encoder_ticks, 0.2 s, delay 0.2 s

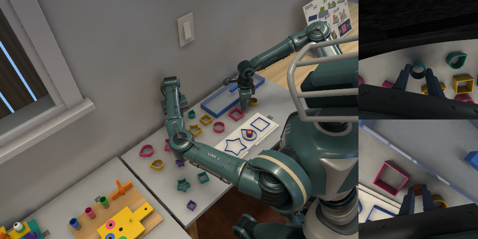R joints 116 32 -125 102 -71 67 12, 457 -152 24, 0 0 -100, 73 -69 0, 16. L joints 87 17 -80 55 82 -96 14, 602 140 44, 0 0 -100, -39 -92 0, 35. Torso joints 263. Base. Camera -140 649 963, 57 -40 -71, -66 -75 -10
3365,2414,624,3207,1238,2806,2188,16,3034,2246,1141,2672,2982,956,2203,35,263,0,0,2048

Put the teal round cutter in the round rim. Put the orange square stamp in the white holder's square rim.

3366,2415,624,3207,1239,2808,2187,13,3051,2355,1162,2926,3026,901,2349,31,262,0,0,2048
